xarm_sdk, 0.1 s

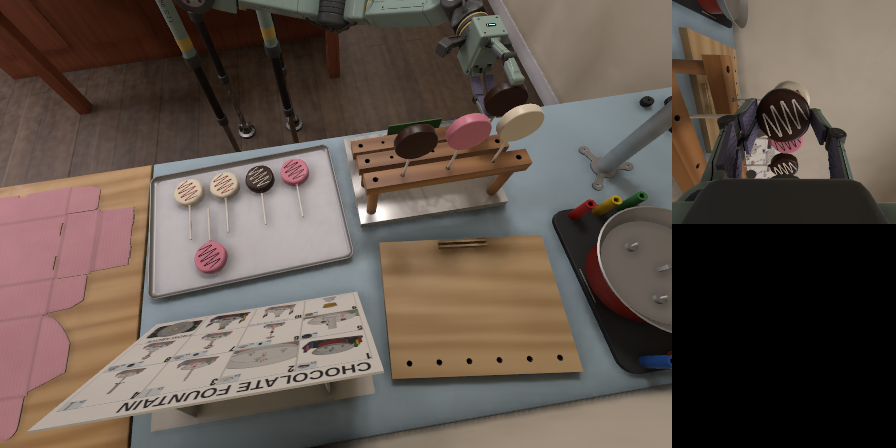R 765 581 249, 100 0 -1, 1 5 100, 65. Base. Camera 1156 246 694, -40 2 -92, 14 99 -4
arm.set_servo_cartesian([764.7, 581.0, 248.8, 90.7, 2.7, 90.3])
arm.set_gripper_position(463)
base.move(0.0, 0.0, 0.0)

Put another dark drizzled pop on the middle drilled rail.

arm.set_servo_cartesian([764.4, 579.4, 246.6, 90.8, 2.6, 90.4])
arm.set_gripper_position(438)
base.move(0.2, 0.1, 0.0)
